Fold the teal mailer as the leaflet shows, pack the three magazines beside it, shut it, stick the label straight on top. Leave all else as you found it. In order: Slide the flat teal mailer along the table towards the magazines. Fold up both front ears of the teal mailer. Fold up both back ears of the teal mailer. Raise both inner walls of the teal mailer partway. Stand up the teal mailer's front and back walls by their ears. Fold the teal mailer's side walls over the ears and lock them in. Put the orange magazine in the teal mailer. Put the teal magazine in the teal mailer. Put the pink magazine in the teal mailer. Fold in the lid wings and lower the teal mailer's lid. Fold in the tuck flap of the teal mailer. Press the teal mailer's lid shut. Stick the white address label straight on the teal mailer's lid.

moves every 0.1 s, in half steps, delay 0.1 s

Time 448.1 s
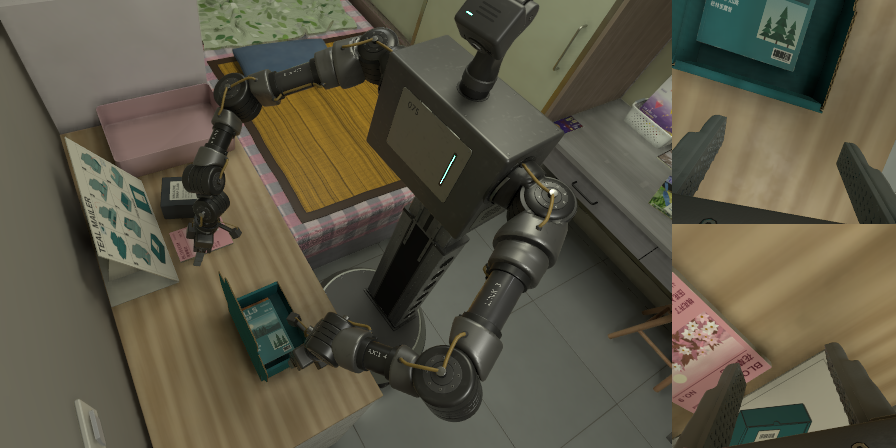C555 R432788415473595484519489402060e461692480 L517773339489598517583499556084e568673297

R404522547508458521500
R427516535507468517500
R463508517
R492502501502496504500
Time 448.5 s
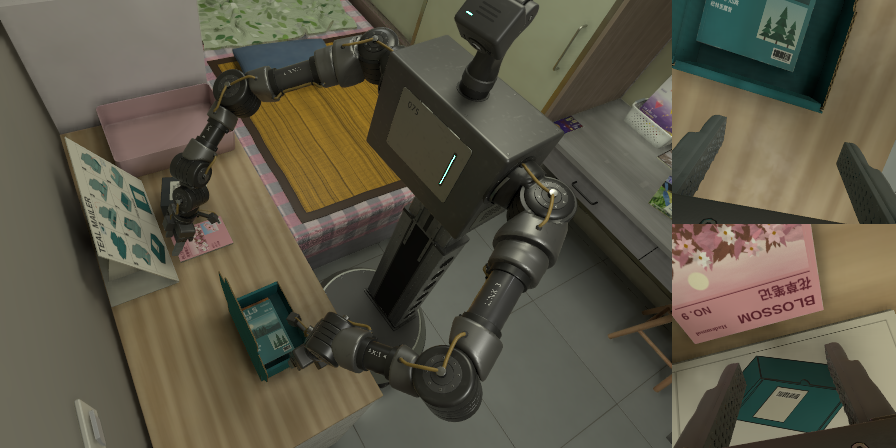C555 R412793424465592481547499412060e460691482 L517773339489598517583499556084e568673297

hold
R502498498
hold
hold
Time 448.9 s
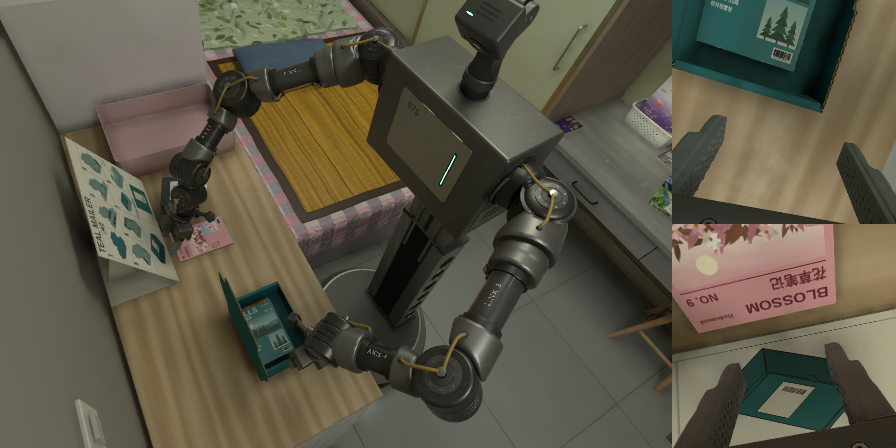C555 R411793425464591481549501413060e460691482 L518773339489598517583499556084e568673297

R500516500491500515500
R500528500482500529500
R504536504477500536500
R502530502479500537500
